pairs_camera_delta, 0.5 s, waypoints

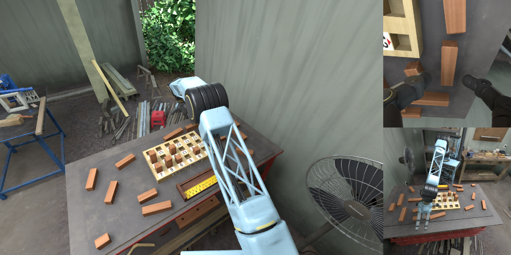R -14 -57 1162, 26 61 75, -55 -54 64, 50, tips 0 -38 176, 30 125 157, 0 35 178, -30 124 158. Base. Camera 823, 0 -76 -65

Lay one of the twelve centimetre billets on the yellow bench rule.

position x=+0 y=+9 z=+17 rotation rx=+1.5 ry=+0.9 rz=-1.2 grip=+1 thumb thumb_x=+0 thumb_y=-1 thumb_z=+0 index index_x=+0 index_y=-1 index_z=+0 middle middle_x=+0 middle_y=+0 middle_z=+0 ring ring_x=+0 ring_y=+1 ring_z=-1 | base forward=+0 left=+0 turn_left=+0.0
